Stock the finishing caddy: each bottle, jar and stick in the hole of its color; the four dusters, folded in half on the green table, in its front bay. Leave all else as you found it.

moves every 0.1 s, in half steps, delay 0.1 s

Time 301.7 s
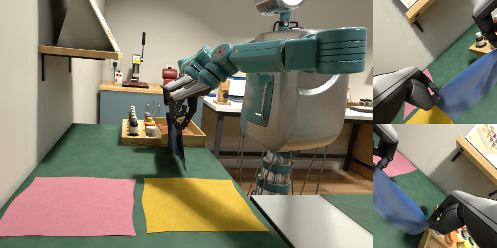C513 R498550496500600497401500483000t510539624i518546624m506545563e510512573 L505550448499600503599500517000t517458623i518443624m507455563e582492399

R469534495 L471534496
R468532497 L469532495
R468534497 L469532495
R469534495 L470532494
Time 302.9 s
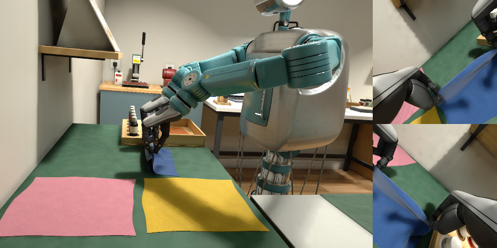C513 R479569493501600497401500483000t510539624i518546624m506545563e513518572 L488569445500600503599500516000t517458623i518443624m507455563e569500406

R476522495 L476520495
R476522495 L476522495
R476522495 L476522495
R476522495 L477520498
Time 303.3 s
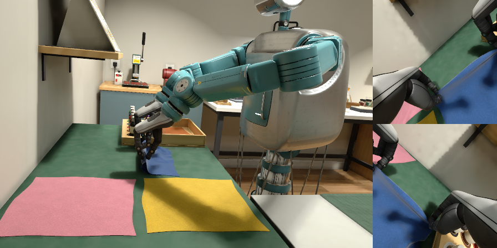C513 R474574492501600497401500483000t510539624i518546624m506545563e514519570 L482574444500600504599500516000t517458623i518443624m507455563e566502409

R476522495 L478520497
R477520498 L478520497
R481516496 L481516496
R485512497 L485512497
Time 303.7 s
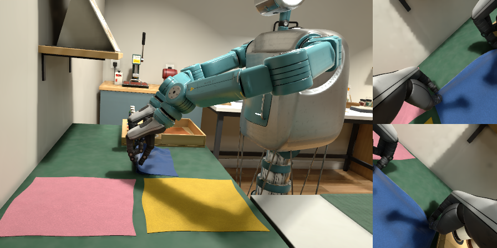C513 R469578491501600497401500483000t510539624i518546624m506545563e515520567 L478578444500600504599500516000t517458623i518443624m507455563e562505412

L492508497
R497502500
L500500500
hold
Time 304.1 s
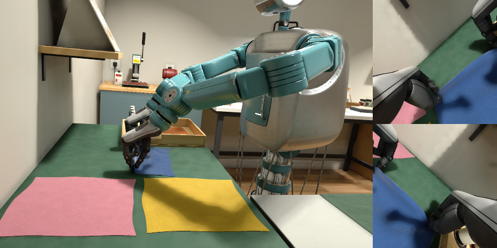C513 R467580490500600497401500483000t510539624i518546624m506545563e516520565 L476580443499600504599500516000t517458623i518443624m507455563e561506414

Rt507519493i503482491 Li501514494
R498500499t506514495i502488494m500500503 L498500499t500488496i501513495
R496500499t506506499i500500499m500499506 L496500499t500489496
R496498499t505496501i497513502m500499510 L494498501t500493498i501509497m500500502
R496498499t506498501i498509501m500499508 L496498499t500503500i500501499m500501507
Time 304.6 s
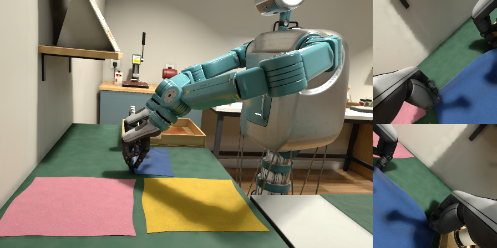C513 R467580490500600497401500483000t510540624i518548624m506544567e516520565 L475580443499600504599500516000t516458623i516443624m507455563e561506414

R496498499t507492501i497514501m500500505 L494498498t499510502i499496501m500501506
R496498499t502497500i499504500m500500502 Li499495501m499501508
R494498498t500494500i499507500 L496498499t500511501i499492501e493492503
R494498498t499498500i500501500 L496498499t500504500i499497500
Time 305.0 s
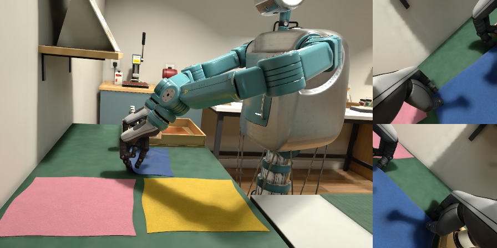C513 R466579490500600497401500483003t516534625i515561625m506544574e516520565 L474579443499600503599500517003t515467624i515439625m506457572e560506415

R496496499t499494500i500505500 L494494498t501505500i500496500m500500502
R496492499t500498500i500502500 L496494499t500502500i500498500
R497490500t500495500i500505500 L496490499t500503500i500496500
R497492500t500497500 L497492500t500502500
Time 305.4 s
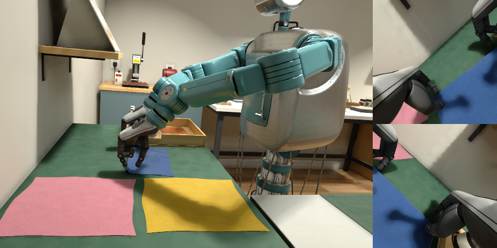C513 R465578490500600497401500483010t515529625i516564625m506544574e516519564 L473578443499600503599500516011t515472624i515435625m506457575e559504415

L497494500i500498500
hold
L500500500
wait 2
R504504501 L502506501
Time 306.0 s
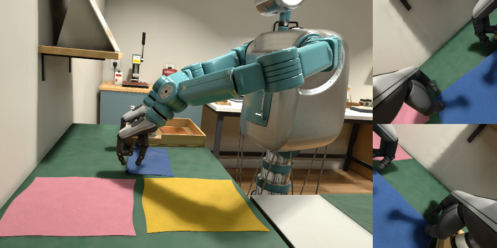C513 R464577490500600497401500483014t515526625i516567625m506544574e515519564 L473577443499600503599500516013t515473624i515433625m506457575e559504415

R509510501 L502510501
R510514503 L503514502
R512516504 L503516502
R512514501e499502504 L503514502
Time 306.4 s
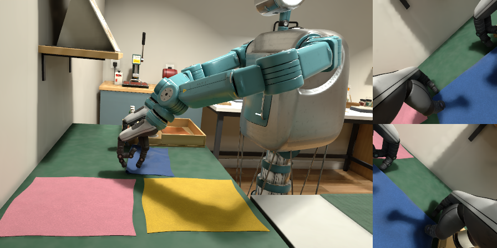C513 R466580490500600497401500483014t515526625i516567625m506544574e516520565 L473580443500600504599500517013t515473624i515433625m506457575e559505415

R509510501 L503510500
R504504501 L503506500
hold
hold
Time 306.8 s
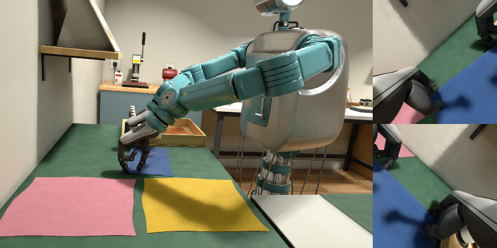C513 R468581491500600497401500483014t515527624i516567625m506544574e515520565 L474581443499600503599500516013t515473624i515433625m506457575e559506415

Lt500501500
Rt500499500
hold
R500502500 L500502500
hold
Rt500498500
L500504500
hold
R496502499 L494502498t500502500
R490502497 L490504497t500502501
R485502497 L485502497
R485502497 L485504497t500499500
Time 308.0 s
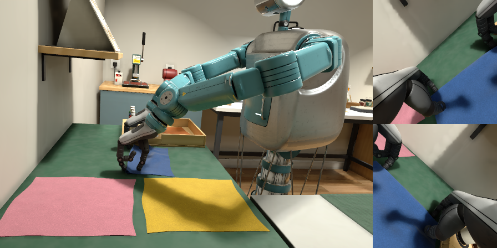C513 R467581491501600497401500483016t515525624i516567625m506544574e516520565 L473581443500600504599500517016t515476624i515433625m506457575e558506416

R485502497t500502500 L484504498t500497500
R484502498 L484504498t500495499
R486502500t500503500 L483502496t500494499
R487502498 L483502496
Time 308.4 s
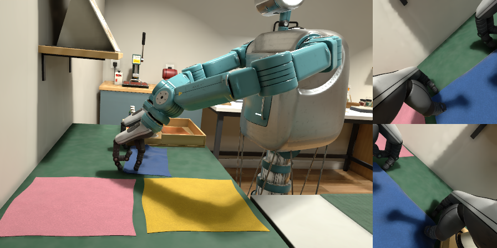C513 R464581490501600497401500483016t515524624i516567625m506544574e516520563 L470581443500600504599499517018t515478625i515433625m506457575e556507418

R485502497t500503500 L484502498t500495499
R487502498t500503500 L485502497
R491502499
L496502499
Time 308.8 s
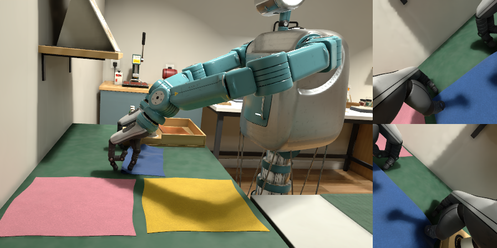C513 R461581490501600497401500483015t515525625i516567625m506544574e517519561 L467581442500600503599500517013t515473624i515433625m506457575e555507420

hold
Rt500502500 Lt501499500
Rt500505500i500498500 Lt501498500i500502500
Rt500506500i500495500 Lt501496500i500504500
Rt500506500 Lt500496500
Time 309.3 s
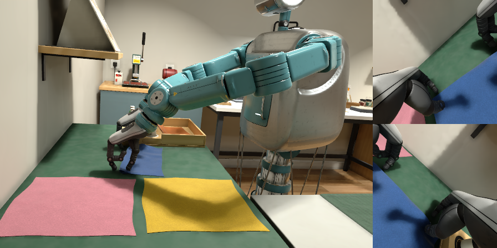C513 R461581489500600497401500483013t515527625i516567625m506544574e517519560 L466581442500600503599500517012t515472624i516433625m506457575e554507420

Rt500507499i500495500 Lt500496500i500504500
Rt500507499i500495500 Lt500496500i500504500
Ri500495500 Lt500496500i500504500
Rt500505500i500495500 Lt500496500i500504500
